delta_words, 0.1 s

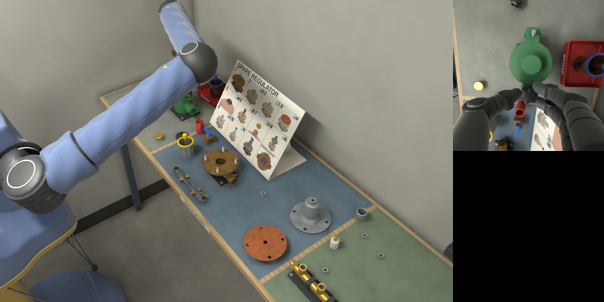R -188 1082 1544, 0 100 0, 81 0 59, 20, tips 0 -24 175, 15 17 177, -15 20 178. Base. Camera 1233, -2 68 73, 100 2 0

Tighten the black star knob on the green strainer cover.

R left 1 up 1 near 1 tipaway 0 close 15t500530486i500479490m500472487 B500500500
